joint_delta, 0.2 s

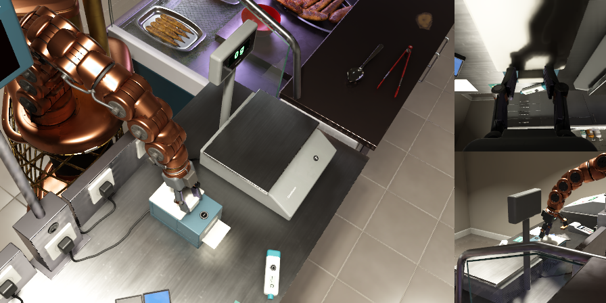R joints -52 8 12 22 -26 16 7, 505 392 135, 24 24 -94, -70 71 0, 42. Torso joints 595. Camera 1081 294 1259, -53 17 -83, 18 98 8

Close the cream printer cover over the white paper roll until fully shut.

R505503498503500493503504
